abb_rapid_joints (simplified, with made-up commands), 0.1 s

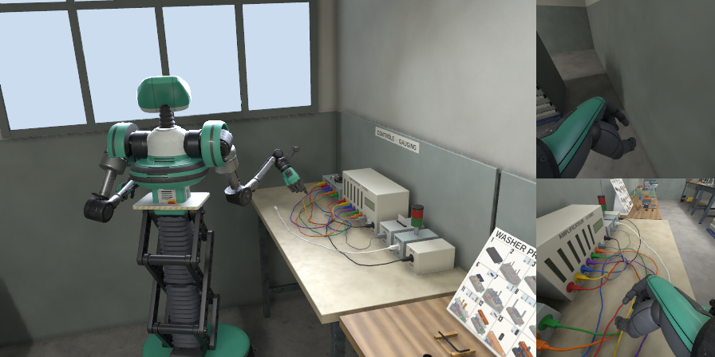R joints 19 5 27 97 -52 -111 131, 354 -546 114, 24 -53 -82, -96 -26 -12, 14, tips 15 27 125, 15 67 126, 7 43 74, -10 40 66, -21 39 60. L joints -36 13 0 144 -37 -91 122, 282 364 100, 57 15 -81, 27 -96 2, 13, tips 15 -27 125, 15 -66 125, 6 -43 74, -10 -40 66, -22 -39 60. Torso joints 362. Base. Camera -1769 -697 850, 94 15 -30, 14 -99 -5
T_ROB_R: MoveAbsJ [19.2,4.8,26.6,96.7,-51.7,-111.1,130.9], v10, fine, tool0;
T_ROB_R: g_MoveTo 13.5;
T_ROB_R: Set_thumb [15.0,26.6,124.8];
T_ROB_R: Set_index [15.1,67.2,125.7];
T_ROB_R: Set_middle [6.7,43.2,74.5];
T_ROB_R: Set_ring [-9.8,40.2,66.1];
T_ROB_R: Set_little [-21.0,39.4,59.6];
T_ROB_L: MoveAbsJ [-36.2,12.8,0.2,143.9,-37.0,-90.8,121.9], v10, fine, tool0;
T_ROB_L: g_MoveTo 12.7;
T_ROB_L: Set_thumb [14.8,-27.3,124.8];
T_ROB_L: Set_index [15.1,-66.5,125.4];
T_ROB_L: Set_middle [6.5,-43.4,74.0];
T_ROB_L: Set_ring [-10.0,-40.4,65.7];
T_ROB_L: Set_little [-21.6,-39.2,59.6];
Set_torso [361.7];
Set_base [0.0,0.0,0.0];

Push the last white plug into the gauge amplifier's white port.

T_ROB_R: MoveAbsJ [12.8,3.0,24.4,104.1,-49.8,-107.5,126.0], v300, fine, tool0;
T_ROB_R: g_MoveTo 13.8;
T_ROB_R: Set_thumb [15.2,26.6,125.1];
T_ROB_R: Set_index [15.0,67.3,125.6];
T_ROB_R: Set_middle [6.6,43.3,74.0];
T_ROB_R: Set_ring [-9.9,40.1,65.6];
T_ROB_R: Set_little [-20.6,39.4,59.7];
T_ROB_L: MoveAbsJ [-36.2,12.8,0.2,143.9,-37.1,-90.8,122.0], v10, fine, tool0;
T_ROB_L: Set_thumb [15.0,-27.3,124.3];
T_ROB_L: Set_index [15.0,-66.4,125.4];
T_ROB_L: Set_middle [6.4,-43.4,74.1];
T_ROB_L: Set_ring [-10.0,-40.4,65.4];
T_ROB_L: Set_little [-21.3,-39.2,59.3];
Set_base [0.1,0.0,0.0];
